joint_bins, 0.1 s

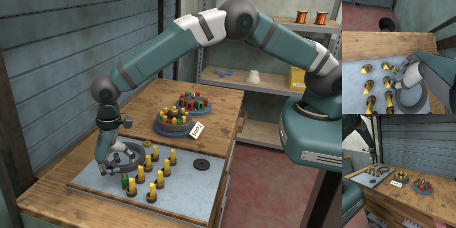R joints -29 56 67 57 -11, 566 289 82, -46 -39 -80, 61 51 -60, 14, tips 16 27 121, 17 69 108, 6 43 74. Torso joints 656. Base. Camera 270 846 571, 25 -85 -46, -95 -30 3

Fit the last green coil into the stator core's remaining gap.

128 132 128 125 128 37 128 128 128 128 128 128 128 128 128 128 128 128 128
